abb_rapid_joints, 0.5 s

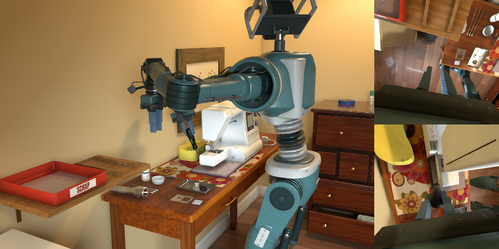R joints 85 24 -100 65 -86 96 -55, 513 -192 950, -28 -18 -94, -95 -9 29, 25. L joints 91 77 -79 123 96 -99 46, 358 328 1095, 1 0 -100, 1 -100 0, 24. Torso joints 471. Base. Camera -365 1397 1382, 48 -85 -21, -87 -49 -2
T_ROB_R: MoveAbsJ [84.7,23.8,-100.3,65.4,-86.3,95.5,-55.1], vmax, fine, tool0;
T_ROB_R: g_MoveTo 25.3;
T_ROB_L: MoveAbsJ [90.7,77.3,-79.1,122.6,96.4,-99.2,46.3], vmax, fine, tool0;
T_ROB_L: g_MoveTo 24.3;
Set_torso [470.7];
Set_base [0.0,0.0,0.0];

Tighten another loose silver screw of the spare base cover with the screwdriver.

T_ROB_R: MoveAbsJ [84.7,24.1,-100.9,66.3,-86.2,94.9,8.8], vmax, fine, tool0;
T_ROB_R: g_MoveTo 0.3;
T_ROB_L: MoveAbsJ [90.7,77.2,-79.1,122.5,96.4,-99.3,46.3], vmax, fine, tool0;
T_ROB_L: g_MoveTo 24.8;
Set_base [-0.2,-0.1,0.0];
